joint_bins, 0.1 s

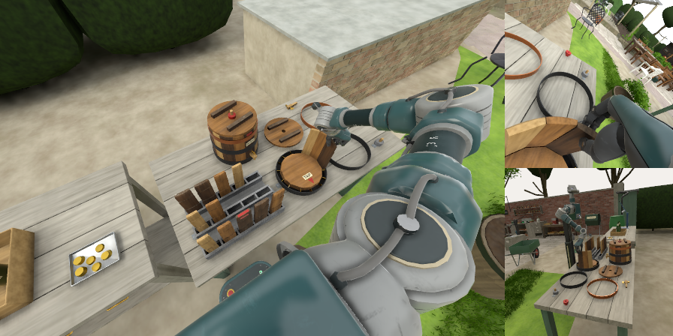R joints 73 79 -114 80 -128 67 -53, 377 -627 198, 0 -3 -100, -23 -97 3, 10, tips 15 34 124, 24 59 126, 6 59 125, -10 43 56, -22 42 51. Torso joints 899. Base. Head -31 58. Camera 111 -43 836, 45 -27 -85, -52 -85 0

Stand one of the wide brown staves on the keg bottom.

128 128 128 128 128 128 128 28 128 125 129 128 130 128 128 130 128 128 128 128 128 128 128 128 128 128 128 128 128
